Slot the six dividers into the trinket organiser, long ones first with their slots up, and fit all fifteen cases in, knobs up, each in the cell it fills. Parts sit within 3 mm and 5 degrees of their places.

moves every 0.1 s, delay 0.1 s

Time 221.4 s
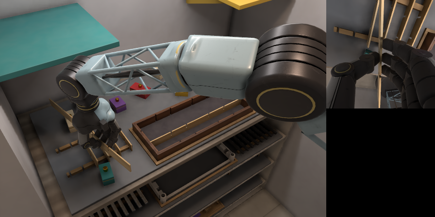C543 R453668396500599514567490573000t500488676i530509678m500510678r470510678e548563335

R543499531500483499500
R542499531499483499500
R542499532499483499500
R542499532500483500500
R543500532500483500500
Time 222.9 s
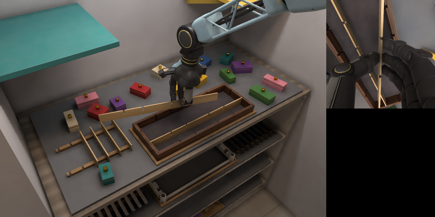C543 R521668447491599509477489597000t500488676i530509678m500510678r470510678e590536367

R542500532500483499500
R541501531500483499500
R536503527500485500500
R529504522500488500500
R516506512
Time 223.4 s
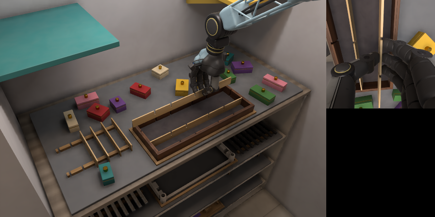C543 R543669463490599506449489586000t500488676i530509678m500510678r470510678e602535378

R505506504500498499500
R500504500
hold
hold
Rm500489495r500493497
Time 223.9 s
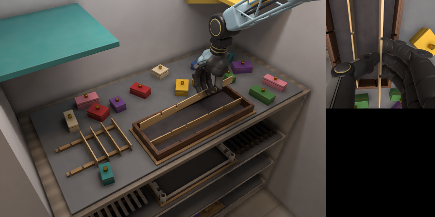C543 R545671465490599506446490584000t500488676i530509678m500510678r470510678e603536381

hold
R500501504
R500503508
R500506506
R500508502500500501500
R501507499
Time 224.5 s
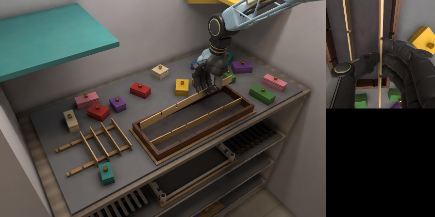C543 R545672467490599506446490584000t500488676i530509678m500510678r470511678e602538382

R502506498
R502504497
R502503496
R502504497500501501500
R502506497500502501500
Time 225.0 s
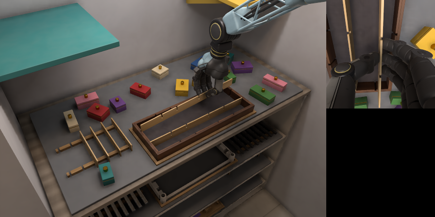C543 R546675466490599506446489584000t500488676i530509678m500510678r470510678e603538383

R501505498
R500502498
hold
hold
R499502500499500501500
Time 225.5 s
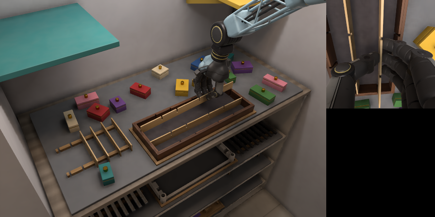C543 R546677465489599506448489585000t500488676i530509678m500510678r470510678e603538383

R498505500
R499507500498500502500
R500508500498500502500
R502511501499500502500
R502514502499500502500
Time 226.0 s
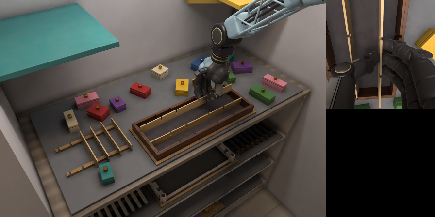C543 R546680465487599504448490585000t500488676i530509678m500510678r470511678e603539386

R502514501
R502513500
R501510500
R500506500
R500503500
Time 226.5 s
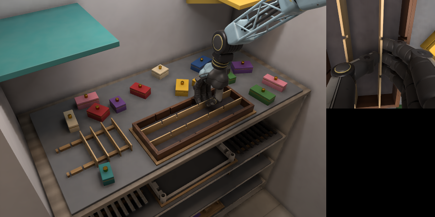C543 R546687465485599503448490585000t500488676i530509678m500510678r470510677e602542389

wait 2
R501501500t500510496i500494498m500494498r500496499
Rt500501500i500499500m500499500r500499500
Rt500499500i500501500m500501500r500501500
R500501500
Rt500499499i500501499m500501499r500501499
Ri500501500r500501500
Rt500495500i500506500m500505500r500505500
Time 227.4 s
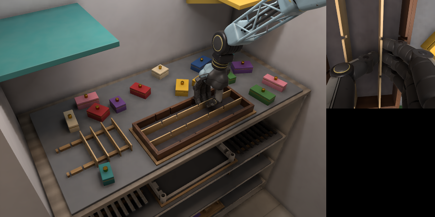C543 R546687465485599503448490585003t500486676i530511678m500512678r470512677e602542390

Rt500493500i500507500m500506500r500506500
Rt500494500i500505500r500505500
Rt500497500r500505501
hold
R500498500r500505501
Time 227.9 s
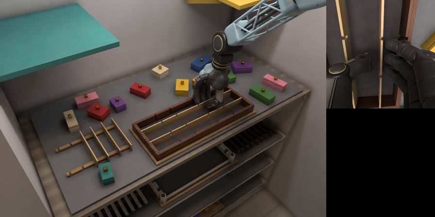C543 R547687465485599503448490585015t500480676i530517678m500517678r470515677e602542390

R500488500t500501500r500506502
R498478499500501500500
R488472492500509500500r500500501
R475473484500517500500r500498499
R462480476500521500500r500497499
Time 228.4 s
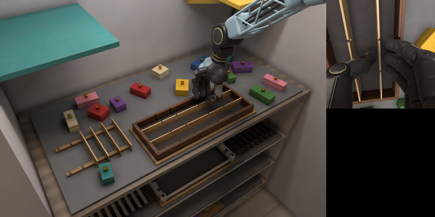C543 R543678463485599504456489589014t500480676i530517678m500518678r470520679e603539385

R457490472500523501500
R456497472500523501500
R456498471500524501500
R456499471500524500500
R456500471500524500500
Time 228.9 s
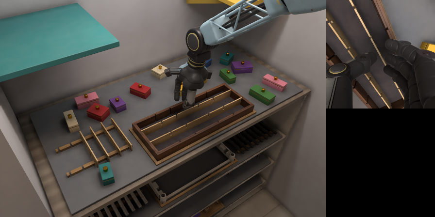C543 R520673449487599510498489599014t500481676i530517678m500518678r470518678e591537370

R455501471500524501500
R454500470501524501500
R453500470501525501500
R453501470501525501500
R454501470501525500500
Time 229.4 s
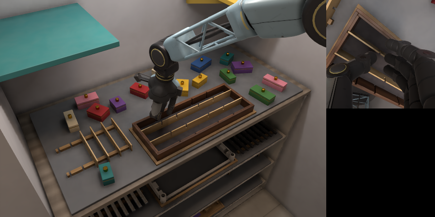C543 R496674433492598515542490590014t500481676i530517678m500518678r470518678e573543355

R453501470501525500500
R453505470501524501500
R456510472501524501500
R466514479500521501500
R478519486500516501500
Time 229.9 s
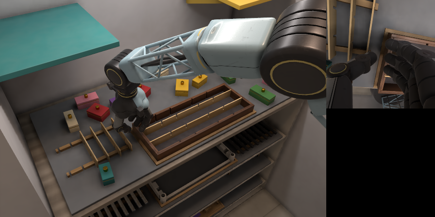C543 R471676417499598519578489562014t500481676i530517678m500518678r470518678e555556340

R491515495501509501500
R497506498
hold
hold
hold
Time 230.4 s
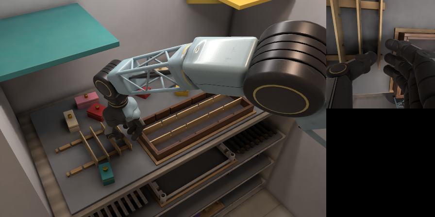C543 R467681415500598519584489553014t500481676i530517678m500518678r470518678e549563337

hold
R495509509499500500500
R490518517
R490521518
R492513512
R496505506
